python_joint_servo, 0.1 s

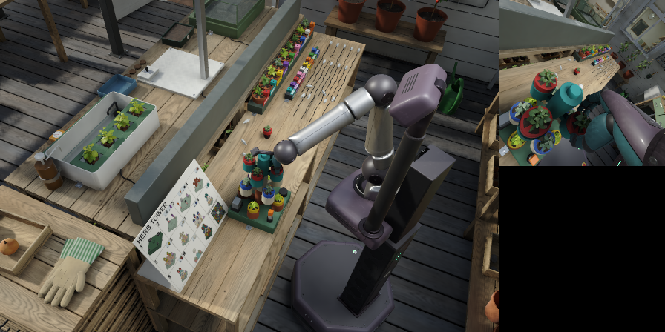R joints -28 14 38 109 137 -79 -53, 329 257 296, -1 1 -100, 71 -71 -1, 42, tips 15 17 125, 24 73 126, 6 73 125, -10 43 56, -22 42 51. Torso joints 703. Base. Camera -344 1018 1461, 48 -44 -75, -65 -76 3
arm.servo_j([-0.489, 0.237, 0.655, 1.908, 2.394, -1.381, -0.931])
arm.gripper.move(0.042)
arm.move_thumb(0.015, 0.017, 0.125)
arm.move_index(0.024, 0.073, 0.126)
arm.move_middle(0.006, 0.073, 0.125)
arm.move_ring(-0.010, 0.043, 0.056)
arm.move_little(-0.022, 0.042, 0.051)
torso.move(0.703)
base.move(0.000, 0.000, 0.000)

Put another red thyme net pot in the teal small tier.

arm.servo_j([-0.487, 0.231, 0.657, 1.905, 2.399, -1.385, -0.937])
arm.gripper.move(0.050)
arm.move_thumb(0.015, 0.011, 0.125)
arm.move_index(0.024, 0.080, 0.125)
arm.move_middle(0.006, 0.079, 0.125)
arm.move_ring(-0.010, 0.042, 0.056)
